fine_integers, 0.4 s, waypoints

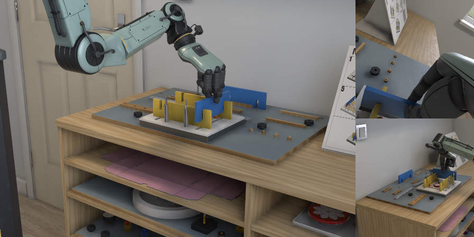R 565 -62 116, 14 -4 -99, -3 -100 4, 0, tips 20 43 148, 23 64 150, 8 54 75, -13 52 67. Base. Camera -442 -1012 495, 64 70 -31, 74 -68 0
56538,-6164,11561,30933,-346,2117,0,2017,4274,14816,2299,6412,15037,815,5418,7530,-1334,5164,6719,0,0,0

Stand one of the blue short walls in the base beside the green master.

56570,-6155,9916,30955,-358,2059,0,2351,5571,14416,2467,5131,14557,814,5378,7599,-1333,5173,6722,3,0,-3
